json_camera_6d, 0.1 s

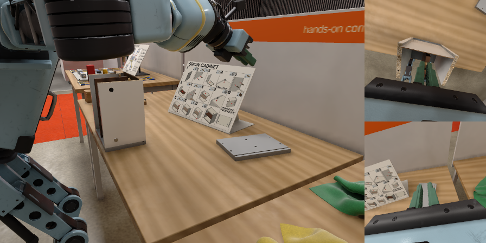R 188 -172 665, 72 32 62, 56 28 -78, 14. L -215 -255 876, 0 95 32, 47 28 -84, 6. Base. Camera 1139, 1 -94 -33
{"right": {"position": [0.188, -0.172, 0.665], "rotation": [0.423, -0.906, -0.022, 0.556, 0.278, -0.784], "gripper": 0.014}, "left": {"position": [-0.215, -0.255, 0.876], "rotation": [0.882, -0.152, 0.445, 0.471, 0.277, -0.838], "gripper": 0.006}, "base": [0.000, 0.000, 0.000]}

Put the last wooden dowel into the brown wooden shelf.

{"right": {"position": [0.187, -0.173, 0.665], "rotation": [0.422, -0.906, -0.022, 0.556, 0.277, -0.784], "gripper": 0.014}, "left": {"position": [-0.214, -0.247, 0.862], "rotation": [0.881, -0.159, 0.445, 0.472, 0.296, -0.830], "gripper": 0.000}, "base": [0.000, 0.000, 0.000]}
